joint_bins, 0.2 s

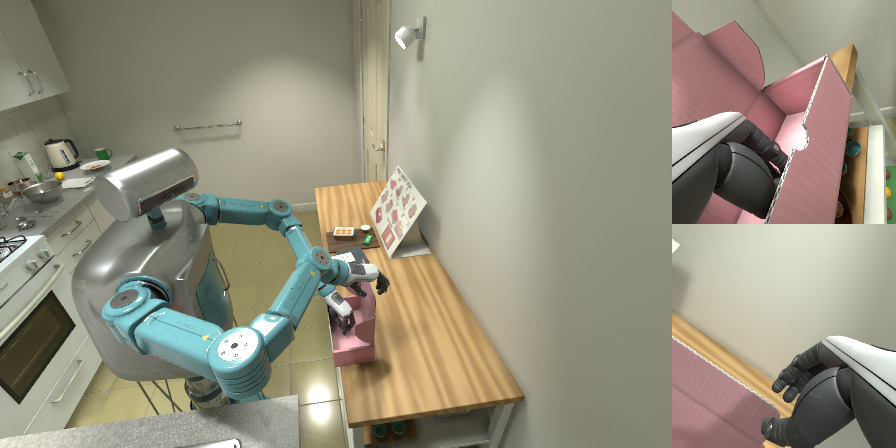R joints 98 39 -90 104 47 -63 79, 594 -116 266, 25 19 -95, 97 0 25, 28, tips 13 25 124, 22 68 126, 4 68 125. L joints 77 20 -104 84 41 -29 49, 519 -24 15, 7 -14 -99, -70 70 -15, 0, tips 15 -46 118, 24 -52 126, 4 -44 122. Torso joints 361. Base. Camera 454 -798 911, 7 85 -52, 99 -12 -6

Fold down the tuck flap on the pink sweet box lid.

122 121 126 122 120 127 134 73 128 128 128 128 128 128 128 128 128 128 128 128 128 128 128 128 0 128 128 128 128 128 128 128 128 128 128 128 128 128
